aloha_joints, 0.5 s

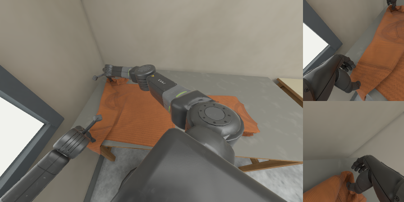R joints 78 26 -94 33 -139 32 -126, 761 -378 51, 26 -21 -94, 92 -23 31, 44, tips 15 17 124, 21 76 125, 4 76 125, -13 76 122, -28 79 109. L joints 56 18 -77 113 20 -98 91, 421 -19 48, 2 -14 -99, -99 -14 0, 44, tips 15 -17 124, 21 -76 125, 4 -76 125, -12 -77 121, -28 -79 109. Torso joints 288. Base. Head -50 48. Camera 65 -62 575, 40 -51 -76, -77 -64 3
[0.972, 0.312, -1.339, 1.979, 0.344, -1.702, 1.590, 0.46, 0.015, -0.017, 0.124, 0.021, -0.076, 0.125, 0.004, -0.076, 0.125, -0.012, -0.077, 0.121, -0.028, -0.079, 0.109, 1.364, 0.446, -1.639, 0.579, -2.424, 0.562, -2.197, 0.46, 0.015, 0.017, 0.124, 0.021, 0.076, 0.125, 0.004, 0.076, 0.125, -0.013, 0.076, 0.122, -0.028, 0.079, 0.109, 0.288, 0.000, 0.000, 0.000, -0.873, 0.837]

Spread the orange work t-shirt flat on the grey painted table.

[0.980, 0.309, -1.328, 1.987, 0.354, -1.717, 1.586, 0.46, 0.015, -0.017, 0.124, 0.021, -0.076, 0.125, 0.004, -0.076, 0.125, -0.012, -0.076, 0.122, -0.027, -0.079, 0.109, 1.375, 0.458, -1.638, 0.601, -2.421, 0.576, -2.200, 0.46, 0.015, 0.017, 0.124, 0.021, 0.076, 0.125, 0.004, 0.076, 0.125, -0.013, 0.077, 0.122, -0.028, 0.079, 0.109, 0.288, 0.000, 0.000, 0.000, -0.872, 0.836]
